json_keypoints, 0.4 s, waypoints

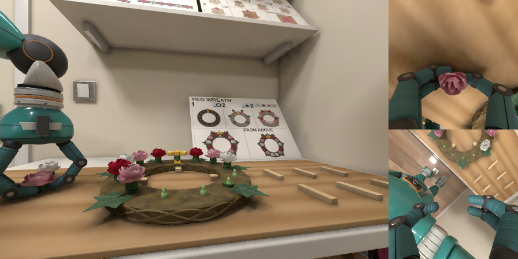R 300 -143 1169, -1 1 -100, 70 -71 -1, 49, tips 0 -33 130, 12 32 131, -12 32 131. L 479 209 869, 0 0 -100, 65 -76 0, 10, tips 0 17 129, 12 -10 130, -12 -10 130. Base. Head -9 0. Camera 184 -15 979, 99 -16 0, -16 -99 0
{"right": {"points": [300.9, -143.8, 1288.6, 275.6, -118.8, 1169.0, 323.9, -167.4, 1168.3], "thumb": [0.0, -33.4, 130.0], "index": [11.5, 32.2, 131.2], "middle": [-11.5, 32.2, 131.4]}, "left": {"points": [479.1, 208.3, 989.0, 488.9, 197.2, 868.9, 469.1, 220.2, 869.0], "thumb": [0.0, 17.1, 128.5], "index": [11.5, -10.3, 129.5], "middle": [-11.5, -10.4, 129.7]}, "base": [0.0, 0.0, 0.000], "head": [-0.164, -0.001]}

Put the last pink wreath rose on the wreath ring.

{"right": {"points": [300.9, -143.8, 1288.6, 275.4, -118.6, 1169.0, 324.1, -167.6, 1168.2], "thumb": [0.0, -33.6, 129.8], "index": [11.5, 32.4, 131.2], "middle": [-11.5, 32.9, 131.5]}, "left": {"points": [478.9, 207.4, 1008.1, 487.4, 197.7, 888.0, 470.2, 217.8, 888.1], "thumb": [0.0, 15.2, 128.4], "index": [11.5, -7.6, 129.5], "middle": [-11.5, -8.5, 128.9]}, "base": [0.0, 0.1, 0.000]}
